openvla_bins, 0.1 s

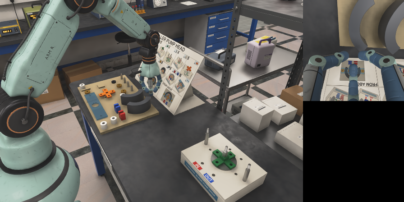R -2 -47 1070, 5 82 57, -1 -57 82, 22, tips 0 -19 146, 17 9 147, -17 9 147. Base. Camera 691, -3 -82 -58

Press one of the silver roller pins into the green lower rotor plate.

117 121 142 128 128 128 40 128 128 128 128 128 128 128 128 128 128 128 128
